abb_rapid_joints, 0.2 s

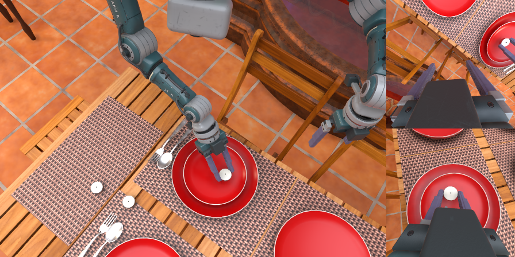R joints 23 -3 -49 58 2 -40 21, 405 40 778, 53 30 -79, 49 -87 0, 36. L joints 61 47 -60 75 69 -92 23, 397 295 941, 0 0 -100, 0 -100 0, 80. Torso joints 629. Camera 654 -75 1636, -42 4 -91, 10 100 0
T_ROB_R: MoveAbsJ [22.7,-3.0,-49.0,57.9,2.3,-39.7,21.3], vmax, fine, tool0;
T_ROB_R: g_MoveTo 36.4;
T_ROB_L: MoveAbsJ [60.6,46.7,-60.2,74.9,69.0,-91.8,22.6], vmax, fine, tool0;
T_ROB_L: g_MoveTo 80.0;
Set_torso [629.0];

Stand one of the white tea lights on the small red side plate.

T_ROB_R: MoveAbsJ [23.1,-3.6,-49.0,56.1,2.2,-38.5,21.4], vmax, fine, tool0;
T_ROB_R: g_MoveTo 27.0;
T_ROB_L: MoveAbsJ [60.6,46.7,-60.2,74.9,69.1,-91.8,22.6], vmax, fine, tool0;
